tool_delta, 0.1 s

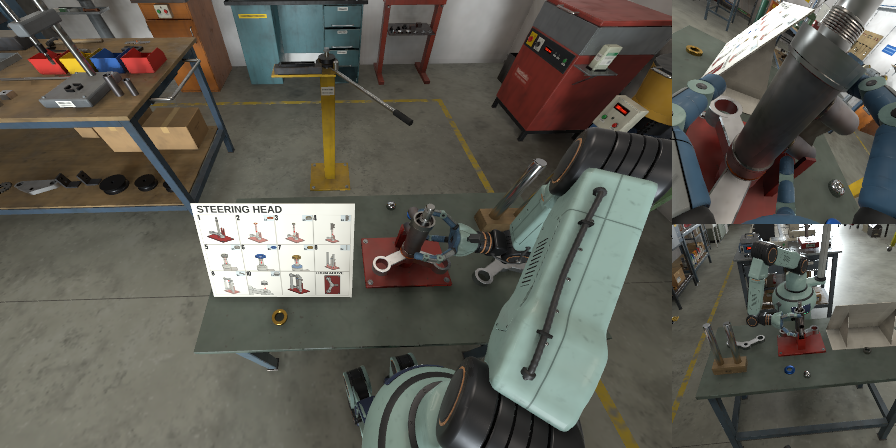R 233 570 376, -98 4 17, 17 -1 98, 120, tips 0 -66 146, 59 34 146, -59 38 146. Base. Camera 734, 0 81 59, 100 0 0

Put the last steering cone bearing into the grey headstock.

R500500485500500500498t500500500i500500500m500497501 B500500500
